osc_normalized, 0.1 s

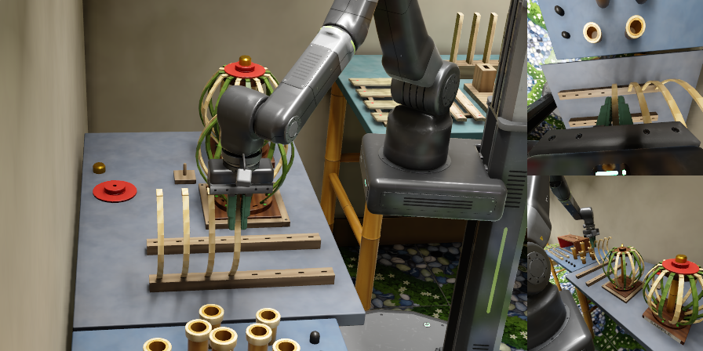R 446 439 930, 1 -5 -100, 98 18 0, 10. Base. Camera 410 1807 1742, 0 -89 -46, -100 -2 5

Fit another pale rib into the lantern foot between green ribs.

[0.000, -0.004, 0.060, 0.000, 0.000, 0.000, 0.99, 0.000, 0.000, 0.000]
